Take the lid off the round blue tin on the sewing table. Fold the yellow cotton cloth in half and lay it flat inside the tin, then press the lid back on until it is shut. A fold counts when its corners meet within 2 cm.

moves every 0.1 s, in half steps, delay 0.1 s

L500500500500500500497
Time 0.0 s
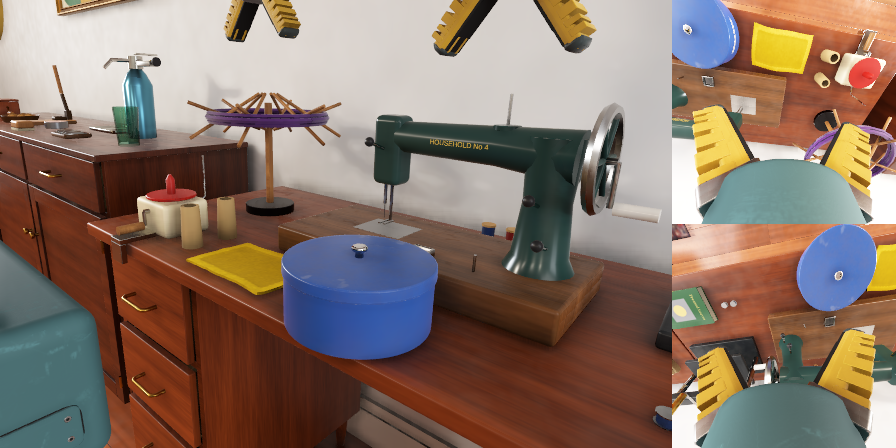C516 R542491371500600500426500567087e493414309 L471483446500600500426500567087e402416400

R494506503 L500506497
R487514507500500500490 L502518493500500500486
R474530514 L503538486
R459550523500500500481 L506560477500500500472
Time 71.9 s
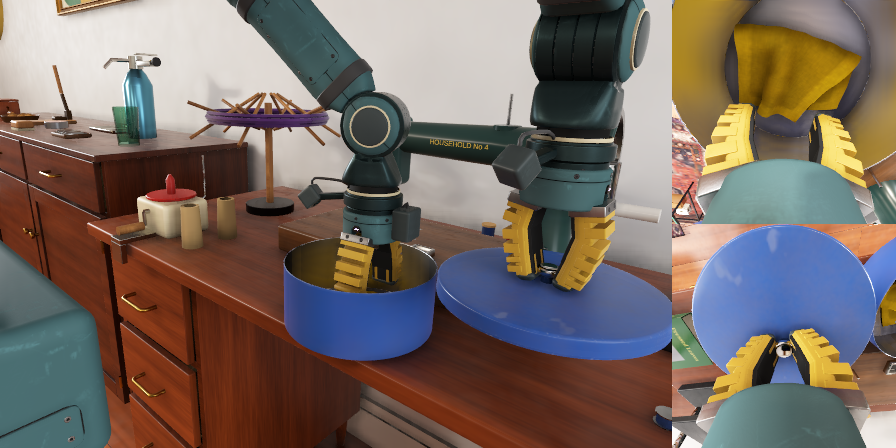C516 R551539350500600500426500567014e509428311 L513558383500600500555500584057e450454395

L500500500500400500500
L500500500500400500500
L500500500500396500500
L503500500500402500500
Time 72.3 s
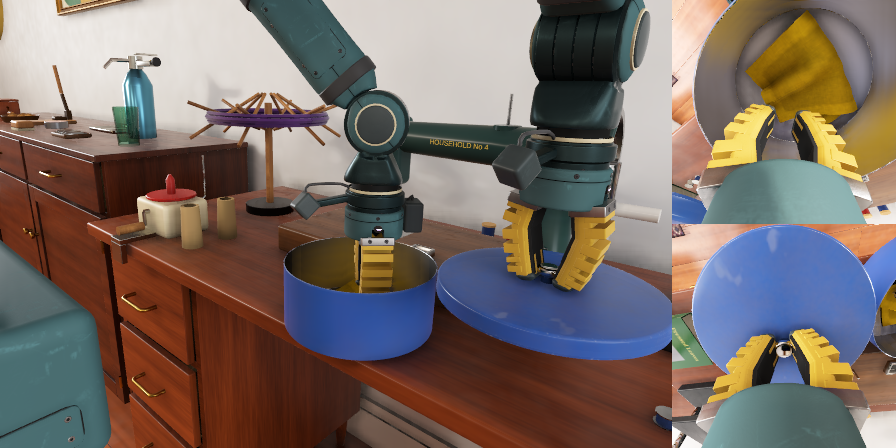C516 R551539350500600500426500567014e509428311 L513558383500600500485500599022e452451389

L516498499500426500500
L528496498500454500500
L523498498500478500500
hold
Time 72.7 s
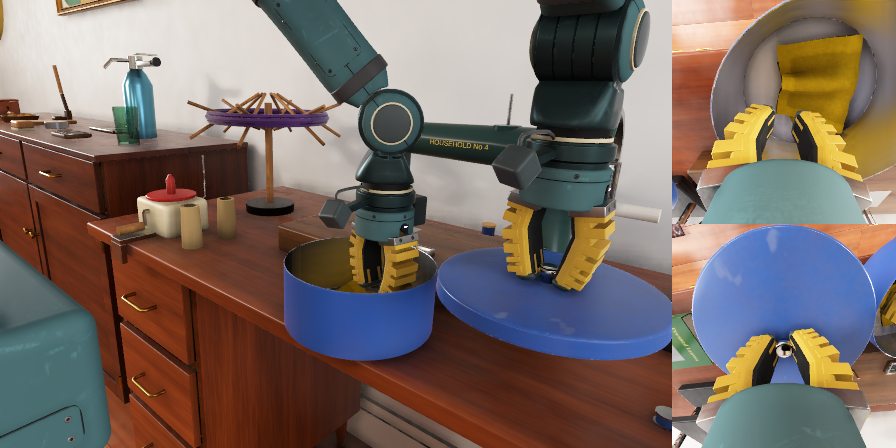C516 R551539350500600500426500567014e509428311 L517558383500600500440500580022e455451382

L500500500500500500500
hold
L501502499
L501510499
L503520500501502501500
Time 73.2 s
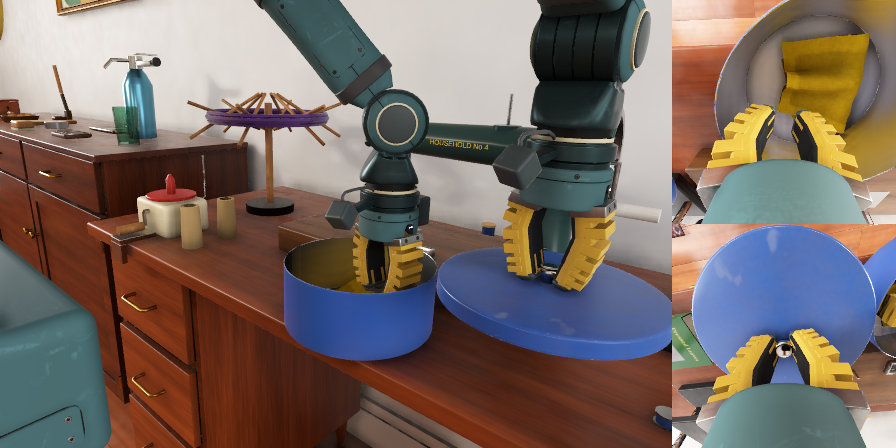C516 R551539350500600500426500567014e509428310 L517558383500600500440500580022e455452382

L504532501503502503500
L506538500503502503500
L503536500
L501528501
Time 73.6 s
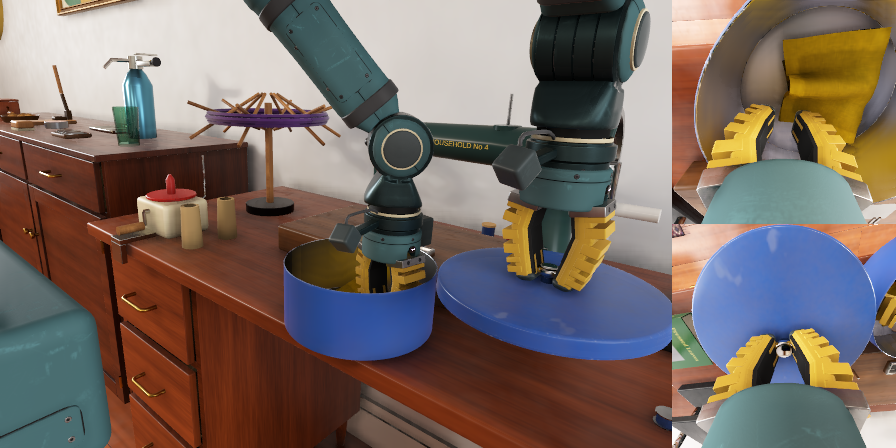C516 R551539350500600500426500567014e509428311 L518565383498600501441498581022e458457381

L500524500
L500520500501500499478
L499514501
L497508503
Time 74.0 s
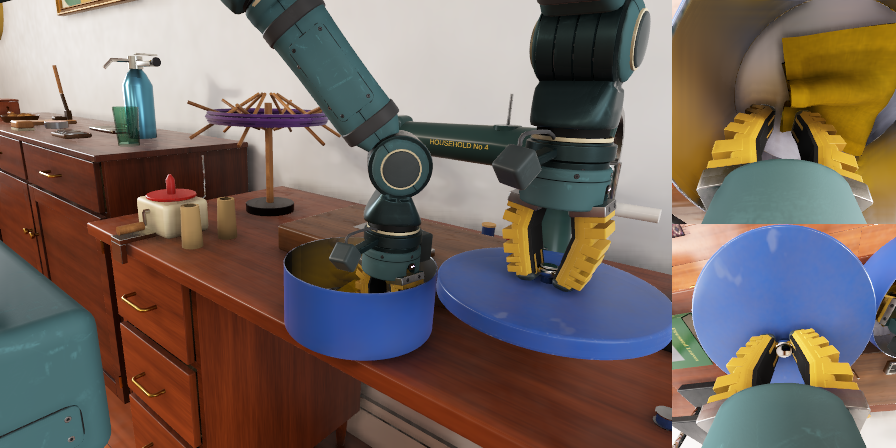C516 R551539350500600500426500567014e509428310 L518570383499600502441497581022e459461381

L497508506
L497508506
L496506507
L494506506
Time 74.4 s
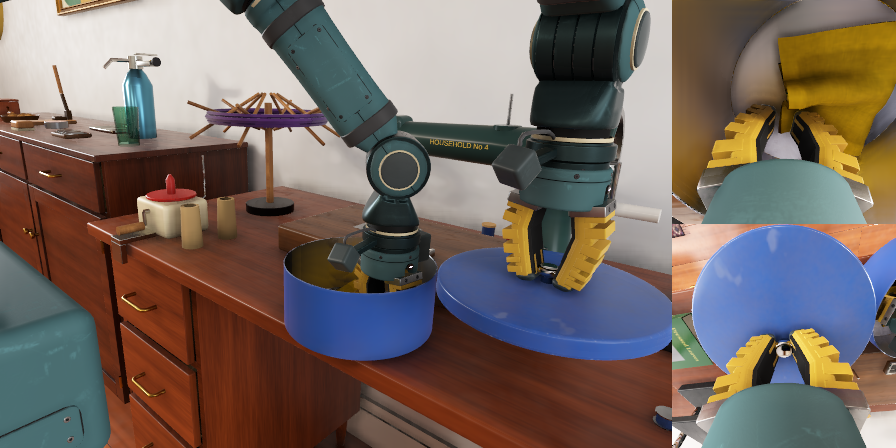C516 R551539350500600500426500567014e509428311 L518570384499600503441497581020e459461381

hold
hold
hold
hold
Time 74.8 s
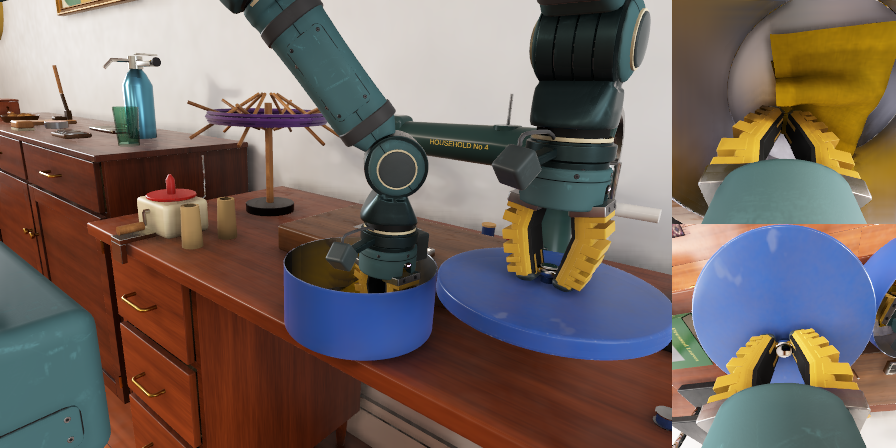C516 R551539350500600500426500567014e509428311 L517570384499600503441497581001e459460381

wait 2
L497498500
L499490501
L500482503e493490510
L501476504
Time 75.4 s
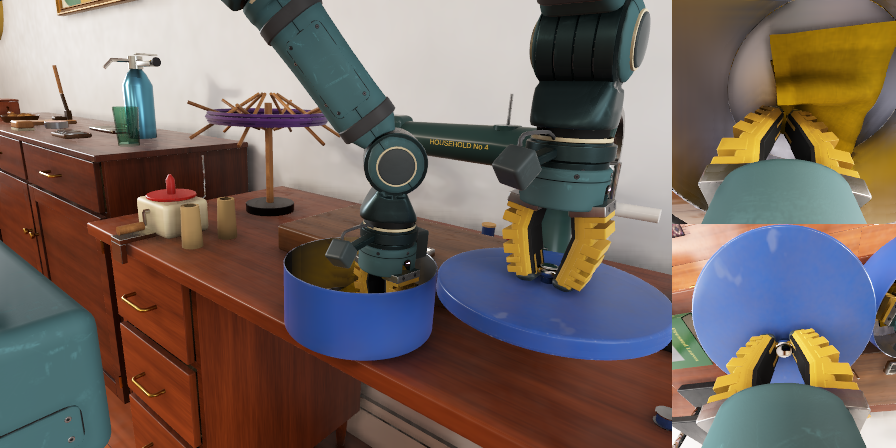C516 R551539350500600500426500567014e509428311 L517569385499600502441497581001e459459381

L504478513497488500500
L508486520496474499500
L511494526497468497500
L509498527499468499500
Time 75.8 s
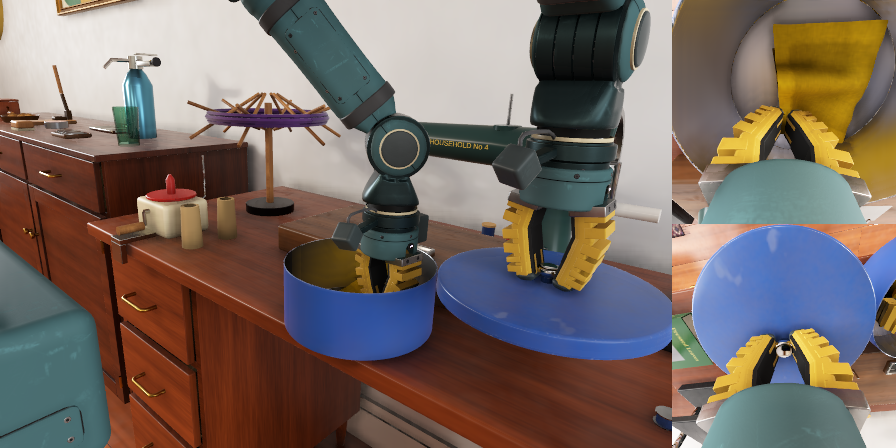C516 R551539350500600500426500567014e509428310 L518565387499600501434499575001e457458384

L507502527500470500500
L505504523500476500500
L501502513500486500500
hold
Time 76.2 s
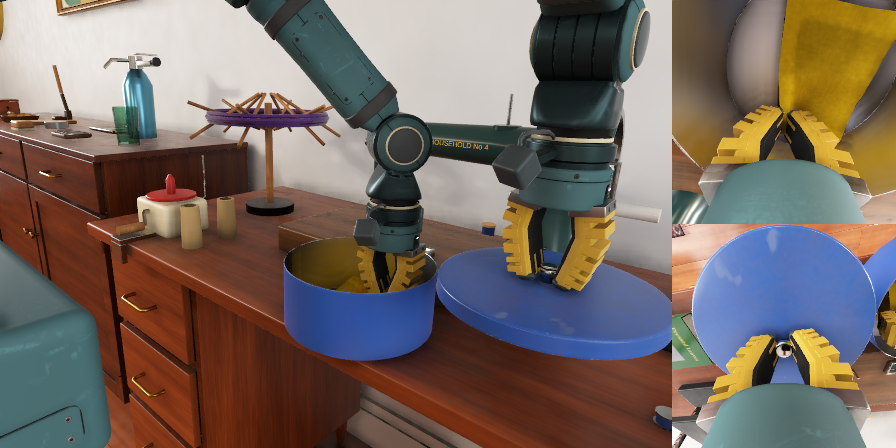C516 R551539350500600500426500567014e509428310 L520565393500600500419500559001e457460385

hold
hold
hold
L501492504
L501486510500500497500
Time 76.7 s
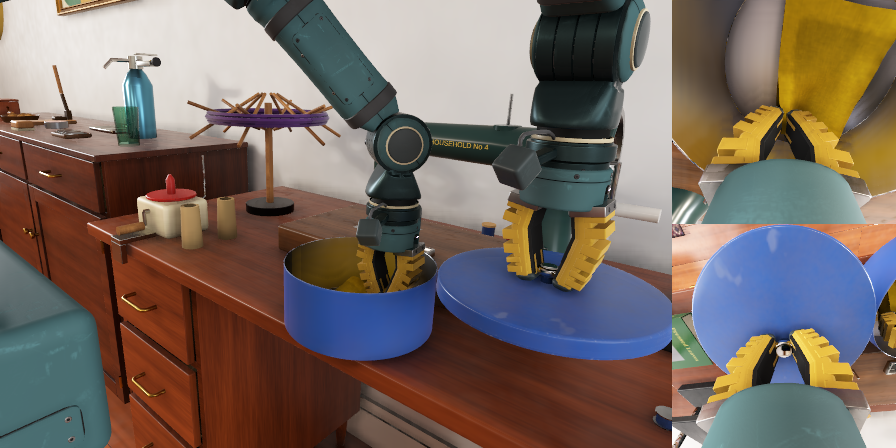C516 R551539350500600500426500567014e509428310 L520565393500600500418500557001e457460385

L501486513502496493500
L503492511503492486500
L503498509505488479500
L504502510505484476500
